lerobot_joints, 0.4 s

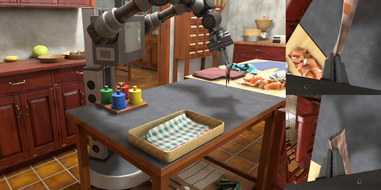R joints 121 10 -126 81 -55 13 -113, 682 -124 214, 40 5 -92, -91 -11 -40, 2. L joints 118 3 -115 78 -69 8 82, 659 72 214, 40 5 -91, -91 -11 -41, 2. Torso joints 644. Base. Camera 778 -1333 418, -38 87 -30, 92 40 -1
{"right_j1.pos": 121.1, "right_j2.pos": 10.1, "right_j3.pos": -125.5, "right_j4.pos": 81.0, "right_j5.pos": -54.5, "right_j6.pos": 13.3, "right_j7.pos": -113.3, "right_grip.pos": 2, "left_j1.pos": 117.6, "left_j2.pos": 2.8, "left_j3.pos": -115.0, "left_j4.pos": 78.1, "left_j5.pos": -69.0, "left_j6.pos": 7.9, "left_j7.pos": 82.2, "left_grip.pos": 2, "t1.pos": 643.5, "forward.pos": 0.0, "left.pos": 0.0, "turn_left.pos": 0.0}

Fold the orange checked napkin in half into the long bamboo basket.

{"right_j1.pos": 121.2, "right_j2.pos": 10.5, "right_j3.pos": -125.5, "right_j4.pos": 81.5, "right_j5.pos": -54.4, "right_j6.pos": 13.1, "right_j7.pos": -113.3, "right_grip.pos": 4, "left_j1.pos": 117.6, "left_j2.pos": 2.1, "left_j3.pos": -115.1, "left_j4.pos": 77.4, "left_j5.pos": -69.4, "left_j6.pos": 8.3, "left_j7.pos": 82.1, "left_grip.pos": 3, "t1.pos": 643.5, "forward.pos": 0.0, "left.pos": 0.0, "turn_left.pos": -11.2}
